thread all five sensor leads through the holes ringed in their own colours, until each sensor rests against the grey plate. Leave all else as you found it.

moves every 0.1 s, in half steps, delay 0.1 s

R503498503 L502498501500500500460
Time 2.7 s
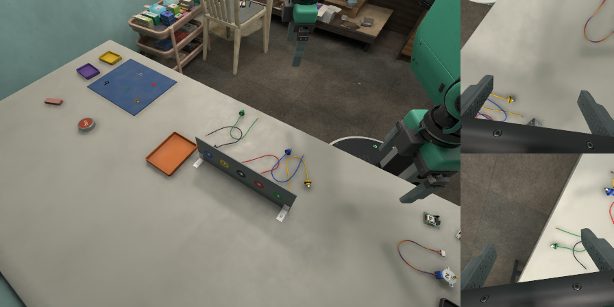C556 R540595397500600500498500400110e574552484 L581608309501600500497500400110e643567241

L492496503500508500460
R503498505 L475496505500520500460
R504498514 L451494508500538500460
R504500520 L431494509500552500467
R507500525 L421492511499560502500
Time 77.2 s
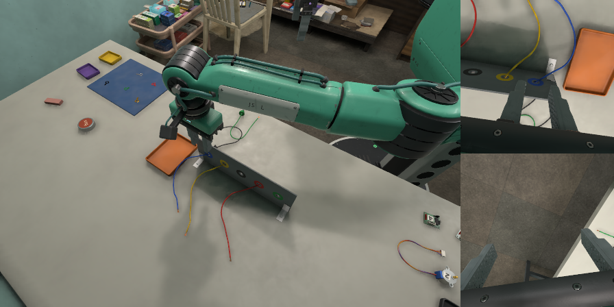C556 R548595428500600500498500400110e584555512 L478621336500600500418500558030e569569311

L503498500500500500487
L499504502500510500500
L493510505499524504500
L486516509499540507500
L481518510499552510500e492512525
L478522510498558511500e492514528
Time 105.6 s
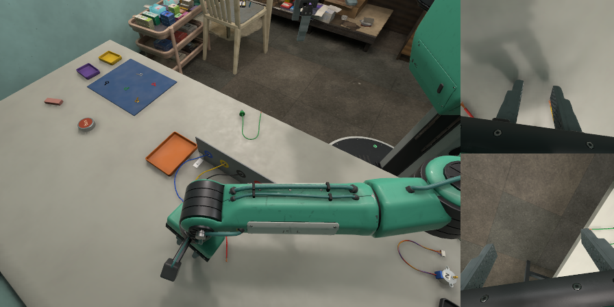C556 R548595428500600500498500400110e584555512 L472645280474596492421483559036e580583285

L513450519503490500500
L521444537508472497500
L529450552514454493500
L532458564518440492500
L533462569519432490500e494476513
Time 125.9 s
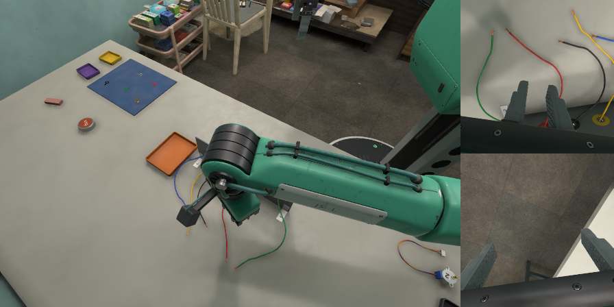C556 R548595427500600500498500400110e584555512 L496624299500600500451500587024e586573277

L488490596500542500500e465492549
L488488593500540500500e465494552
L490492576500532500500
L494494556499524502500
L498496530500514500500
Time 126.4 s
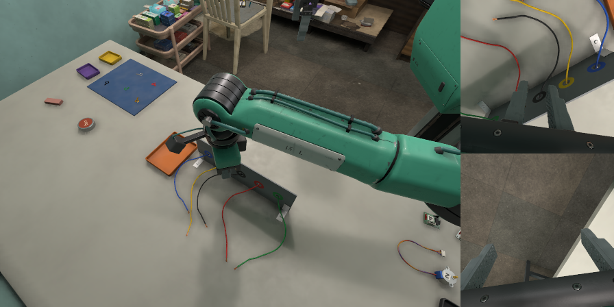C556 R548595428500600500498500400110e584555512 L493622322500600500483500598024e579571287

hold
hold
hold
hold
L497512503499508502490
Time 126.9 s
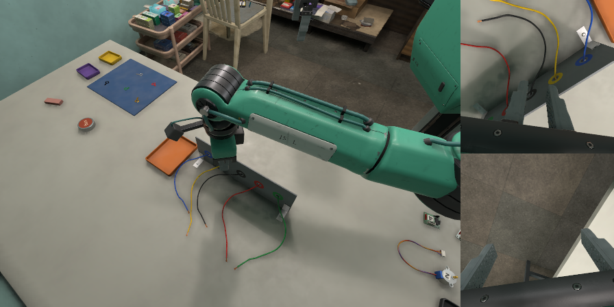C556 R548595428500600500498500400110e584555512 L492622324500600500487500599024e578571288

L492528503499516502500
L489542504500518500500
L489548504502516501500
L495550503500510500500
L500546503e491522513
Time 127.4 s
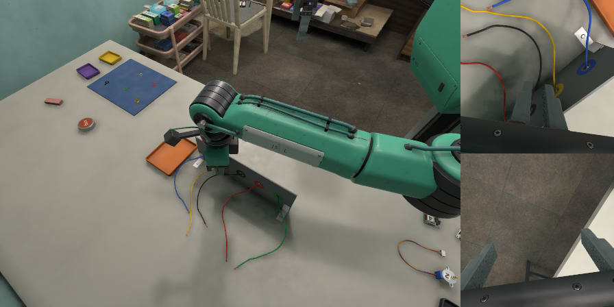C556 R548595428500600500498500400110e584555512 L489634325500600500500500600014e577577291

L502540504e496516510
L502534501
L502520501
hold
hold
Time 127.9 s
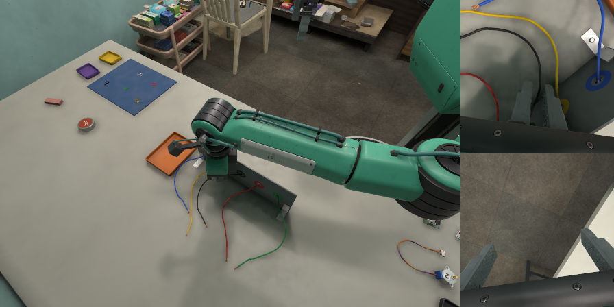C556 R548595428500600500498500400110e584555512 L489641325500600500500500600014e576580291

hold
hold
L503498500500500500486
hold
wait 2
L502498501
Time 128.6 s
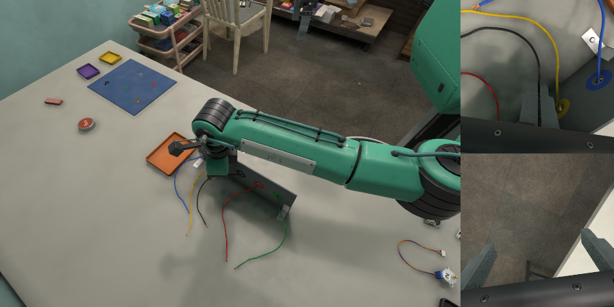C556 R548595428500600500498500400110e584555512 L489641325500600500500500600001e576580291

L499498502
L496500502
hold
L500498500500502503500
hold
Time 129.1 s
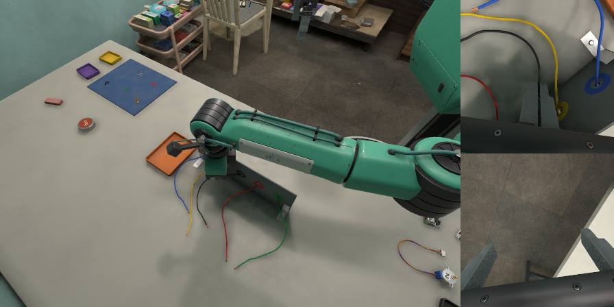C556 R548595428500600500498500400110e584555512 L488641325500600500500500600001e576580292

L503496500500500500500
hold
hold
hold
L502498501
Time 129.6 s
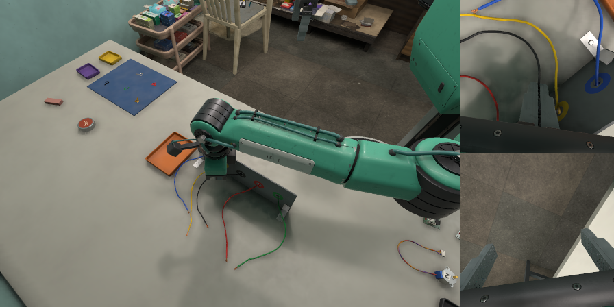C556 R548595428500600500498500400110e584555512 L488641325500600500500500600001e576580292

L499498502
L497500500
L497500500
L496498502
L503498500
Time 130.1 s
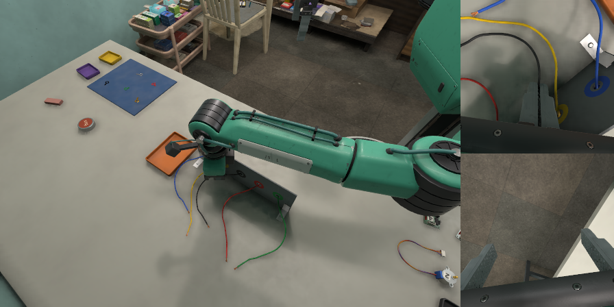C556 R548595428500600500498500400110e584555512 L487641325500600500500500600001e575581293

L504498501
hold
hold
hold
hold
L503496500500500500517
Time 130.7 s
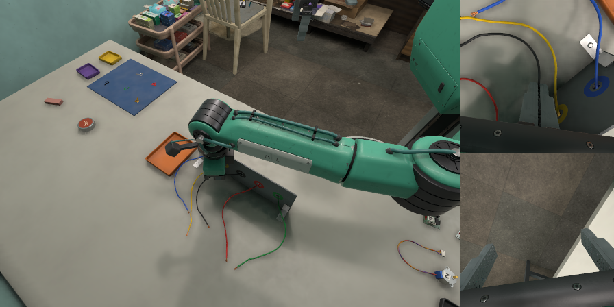C556 R548595428500600500498500400110e584555512 L488641325500600500500500600001e575581293

hold
hold
hold
hold
L502482501
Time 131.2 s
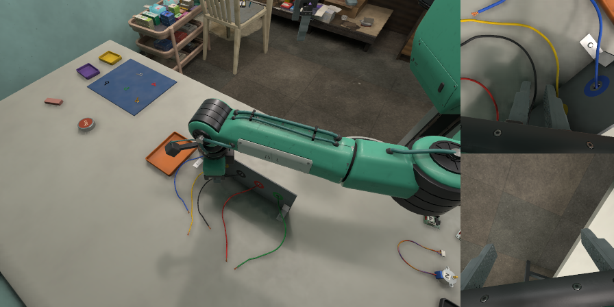C556 R548595428500600500498500400110e584555512 L488641325500600500500500600018e575580293

L503460500
L503432500
L503410500
L506400502500496500500
L510402504500492500500e499454510
